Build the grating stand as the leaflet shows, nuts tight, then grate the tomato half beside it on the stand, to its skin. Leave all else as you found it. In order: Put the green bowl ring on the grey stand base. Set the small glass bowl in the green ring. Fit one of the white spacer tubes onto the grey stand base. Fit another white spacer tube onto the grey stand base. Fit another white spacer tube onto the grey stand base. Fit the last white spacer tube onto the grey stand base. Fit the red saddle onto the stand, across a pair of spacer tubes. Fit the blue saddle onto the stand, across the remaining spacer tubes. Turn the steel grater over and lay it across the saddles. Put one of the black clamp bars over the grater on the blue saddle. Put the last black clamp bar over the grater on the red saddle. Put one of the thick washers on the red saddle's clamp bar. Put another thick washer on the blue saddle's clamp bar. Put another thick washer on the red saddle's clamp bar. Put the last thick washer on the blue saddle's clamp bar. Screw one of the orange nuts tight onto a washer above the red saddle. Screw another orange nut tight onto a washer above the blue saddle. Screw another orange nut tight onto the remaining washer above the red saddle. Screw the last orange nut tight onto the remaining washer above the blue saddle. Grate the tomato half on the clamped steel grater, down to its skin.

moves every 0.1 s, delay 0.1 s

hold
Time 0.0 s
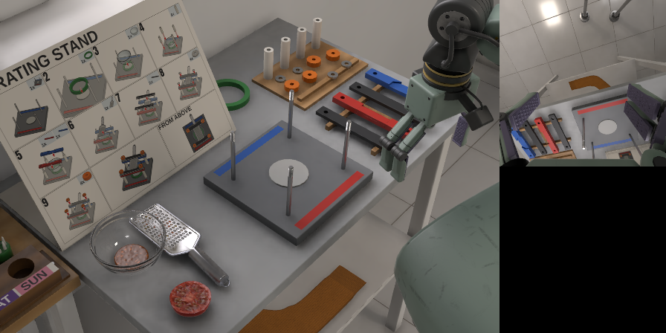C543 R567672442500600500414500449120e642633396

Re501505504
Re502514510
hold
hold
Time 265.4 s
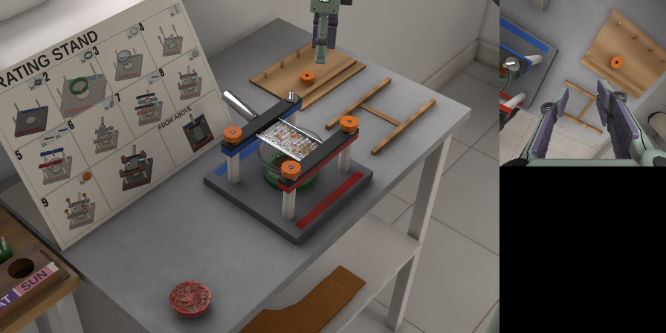C543 R534682532501600499503501600044e621643528

R494527535501465501500e496513504
R495523529501470501500e493519506
R496524524501475501500e495518505
R496526519501479500500e496517504
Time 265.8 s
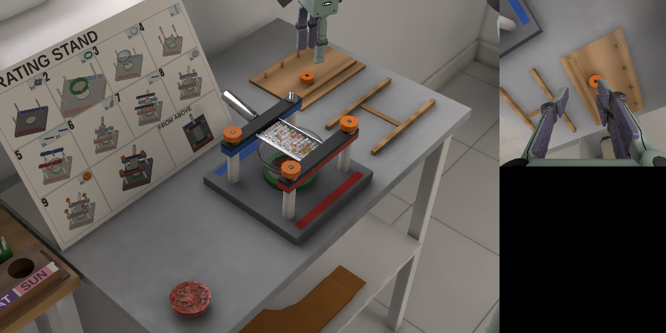C543 R532693546500600499456501590044e619649530

R497528513501486500500
R498527506500493500500
R500518502
hold
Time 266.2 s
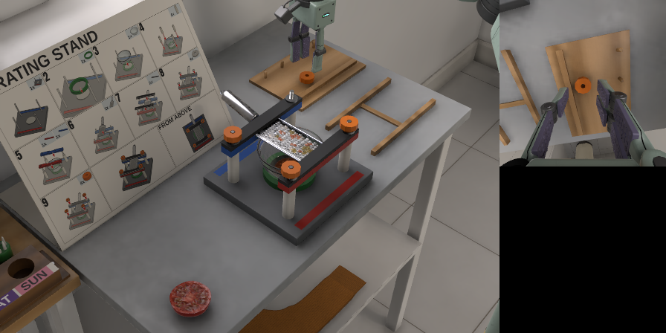C543 R531704551501600499441501581044e618655531

hold
hold
R500500500
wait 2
R500505500
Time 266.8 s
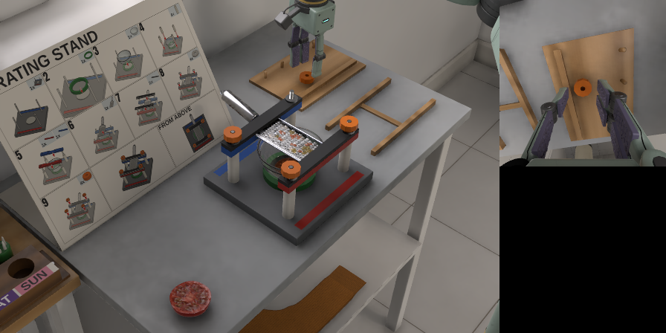C543 R531705551500600500441500581044e618655531

R500511500
R500514500
R500512500
R500507500
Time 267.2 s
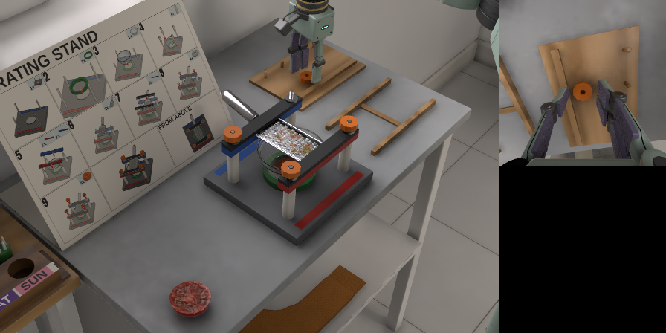C543 R531709551500600500441501581044e619658532

hold
hold
R500500500501500500460
R500500500501500500460
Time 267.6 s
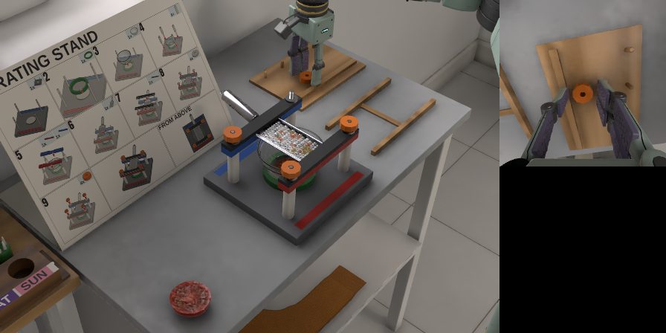C543 R531710551500600500441500581043e619658532

R500500500500500500460
R500500500500500500462
hold
hold
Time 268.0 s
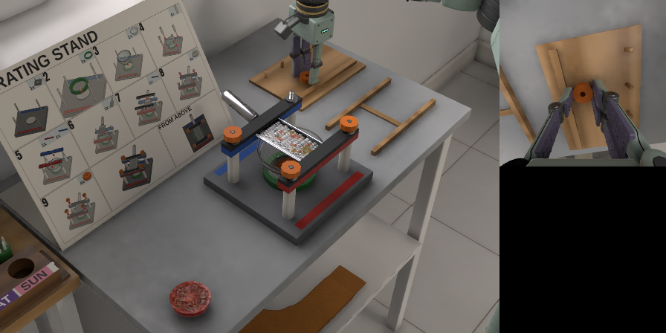C543 R531710551500600500441500581029e619658532

hold
hold
hold
hold
R500493500
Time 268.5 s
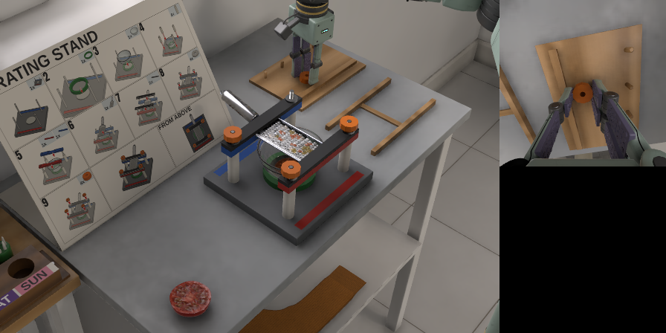C543 R531710551500600500441500581029e619658532

R500484500
R499470498500498500500
R499462496499495500500
R498460492500488500500
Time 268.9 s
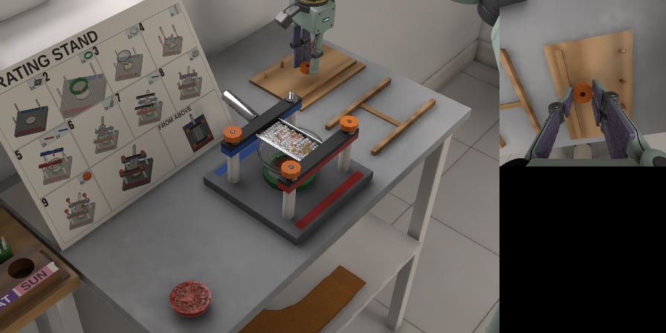C543 R531699550500600500439500579029e618652531

R497465487500481500500e497477495
R495470482500474500500e497474494
R495473478500470500500
R494473475499465500500
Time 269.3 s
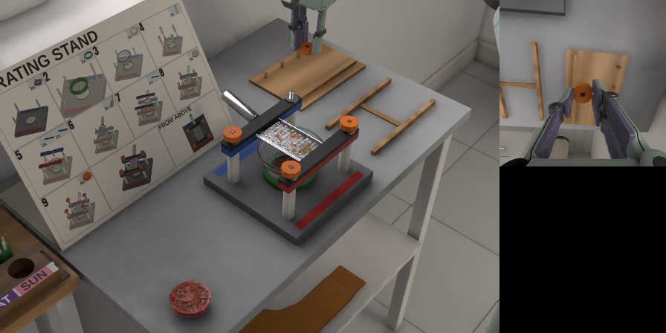C543 R530687544500600501419499558029e617645529

R494472472499460500500
R492475468500455500500
R492481466500451500500e491487496
R492490464500449499500e491488496
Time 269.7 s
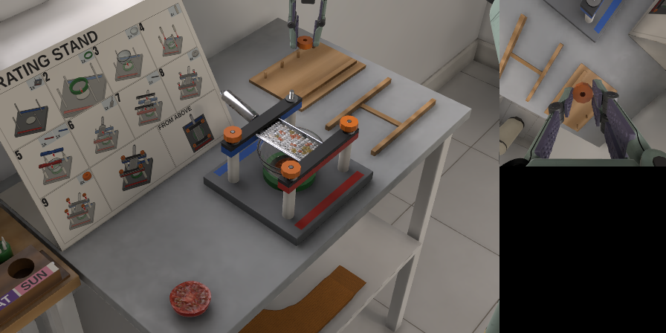C543 R526676530499600500400499493029e614640528

R491496464500448499500
R491500464500449500500e488503501
R492501468499453500500e491497499
R493500470499456500500e490497499
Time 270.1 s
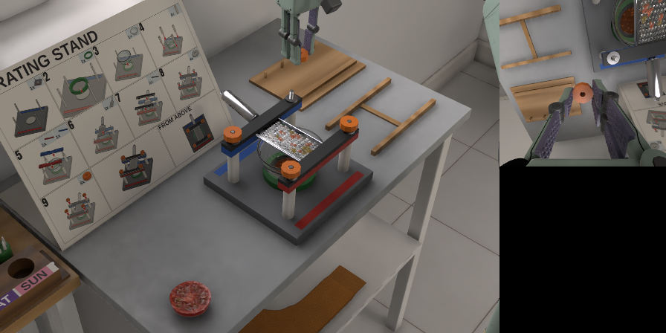C543 R523675515500600501430500428029e609638527

R494500473499462500500
R495501477500466500500
R495500481500471500500
R496500483500476500500
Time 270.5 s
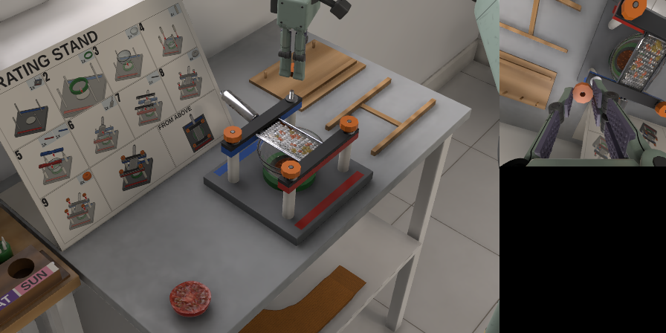C543 R521675505500600500474500404029e604640528

R496501486499480500500
R498506490499486500500
R499510494500492500500
R499509497
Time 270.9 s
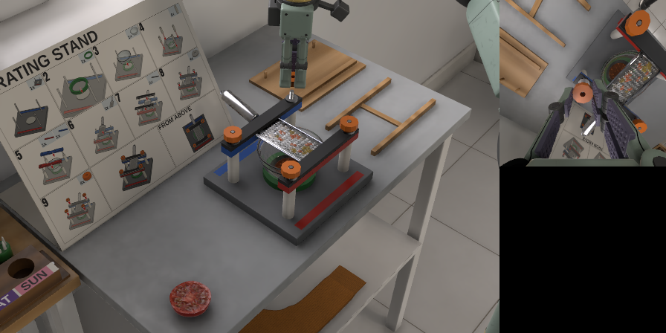C543 R520677501500600500495500400029e602643528

R499503500500499500500
R500500500
hold
hold
hold
